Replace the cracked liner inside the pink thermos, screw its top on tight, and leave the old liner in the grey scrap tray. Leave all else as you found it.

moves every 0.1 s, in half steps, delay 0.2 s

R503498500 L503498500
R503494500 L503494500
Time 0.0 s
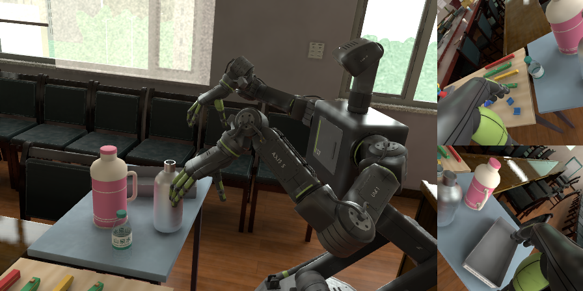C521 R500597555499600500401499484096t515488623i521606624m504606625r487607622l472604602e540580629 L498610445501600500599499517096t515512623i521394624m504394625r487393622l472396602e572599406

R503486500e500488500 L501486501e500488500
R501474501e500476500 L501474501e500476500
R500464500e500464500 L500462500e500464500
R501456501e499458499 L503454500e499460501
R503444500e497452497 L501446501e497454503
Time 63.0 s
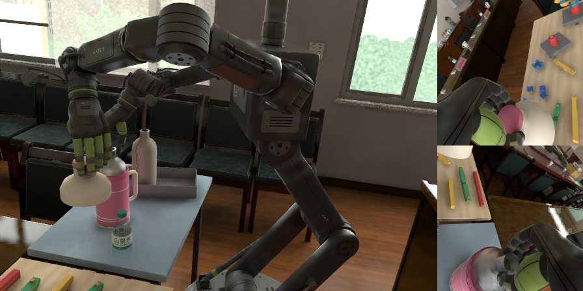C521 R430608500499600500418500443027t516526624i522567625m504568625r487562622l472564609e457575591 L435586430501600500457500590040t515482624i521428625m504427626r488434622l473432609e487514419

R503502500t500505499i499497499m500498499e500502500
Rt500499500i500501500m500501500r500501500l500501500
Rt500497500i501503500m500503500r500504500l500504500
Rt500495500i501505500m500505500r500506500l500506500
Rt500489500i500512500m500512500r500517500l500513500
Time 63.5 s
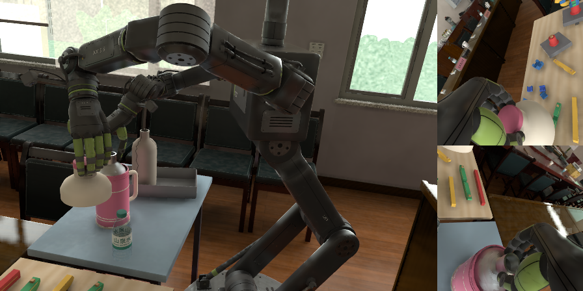C521 R430610500499600500418499443030t515524624i521569625m504569625r487562622l472565609e457576591 L435586429501600500457500590040t515482624i521428625m504427626r488434622l473432609e487514419

Rt500491500i499510500m500509500l500512500
Ri499506500r500511500l500510500
Rl500506500
hold
Ri500499500
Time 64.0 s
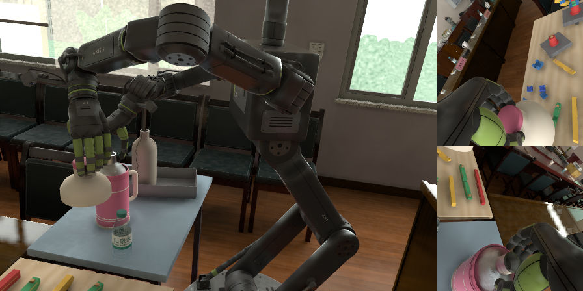C521 R430611500499600500418499443051t515514624i521580625m504580625r487580622l472581609e457576591 L435586430501600500457500590040t515482624i521428625m504427626r488434622l473432609e487514419

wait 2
R501488501
R500476500
R500462500497502500500
R501454501497504500500t500505500i500495500m500495500r500495500l500495500
R507464507491512503500
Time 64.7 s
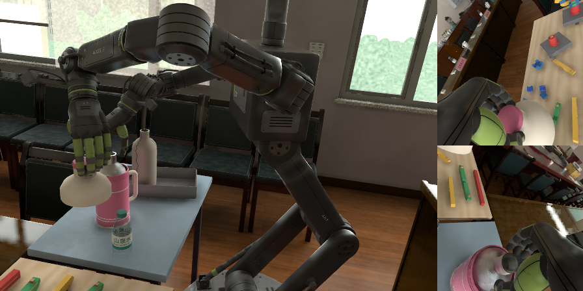C521 R430607500499600500418499443051t515514624i521579625m504580625r487580622l472582609e456574591 L435586430501600500457500590040t515482624i521428625m504427626r488434622l473432609e487514419

R517482515483522505500t500505500
R528498526476534506500t500505500i500498500m500499500
R535502533470542509500t500501500m500499500
R539504538467548509500t500506499i500496499m500498500 L503496509
R542506538467550509500t499499500i500501500m500499500e540546528 L501498516
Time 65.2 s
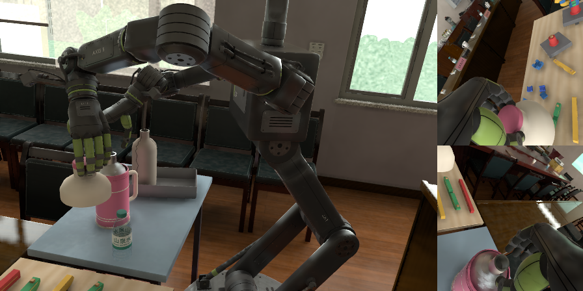C521 R433602504494599485408489462040t516520624i521574625m504575625r487575622l472577609e461579597 L435586429501600500457500590040t515482624i521428625m504427626r488434622l473432609e487514419

R542506538466550511500i500501500 L499498537
R543508539466548511500 L497498561
R543518536464548509500 L497498586
R540528533464550509500e557558501 L495498605
R533538526466550511500 L494498613
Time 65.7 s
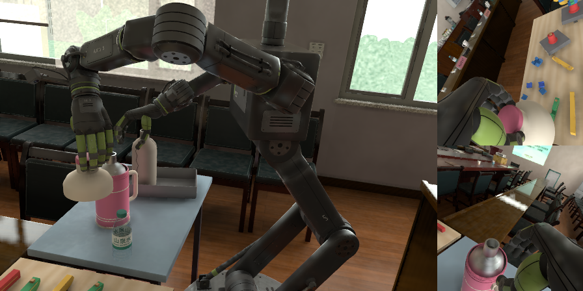C521 R443604513473588461404476512039t515520624i521574625m504574625r487575622l472577609e474593603 L434586439501600500457500590040t515482624i521428625m504427626r488434622l473432609e482514426

R526546519466548511500 L494498616e465504585
R522552512466548511500 L494498616m500506499
R517550509466550511500e583564468 L493496614t501485498
R515548505466550511500e609570457 L494498613t502482497i500510498
R515548505467548509500e620562452 L496498612t502480496i500511498m500507498e478538587
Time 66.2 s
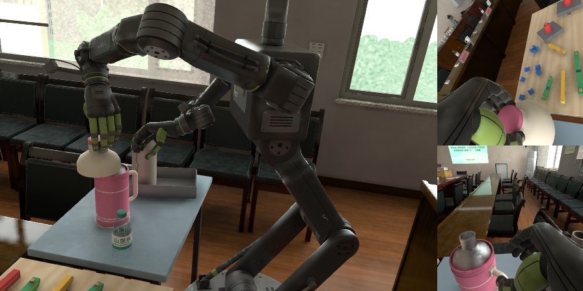C521 R449615519446570452423482561040t515519624i521574625m504574625r487575622l472577609e493610599 L431586470501600500457501590040t515482624i521428625m504427626r488434622l473432609e472516449

R515544505472542508500e610546453 L496498603t502480496m500508498e483552577
R513536505477534508500e590530458 L497500586t501480496e491538575
R508522503484522507500e562516472 L496500559i499512497e500516561
R506512500491512503500e536508482 L498498535e503504541
Re516504490 L501498516
